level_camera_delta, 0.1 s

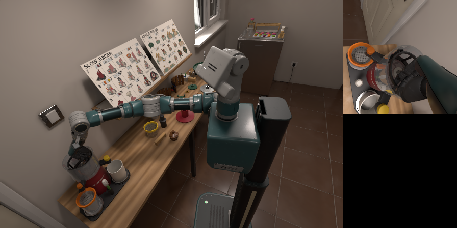R -479 644 507, 22 97 12, -94 24 -22, 0, tips 15 38 124, 21 51 125, 3 50 124, -12 51 119, -28 49 109. Base. Camera 1661, -7 63 77, 99 12 0

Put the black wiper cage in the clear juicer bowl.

R500505500500500500500t501536481i497476487m501493497r500500501l500501500 B500500500
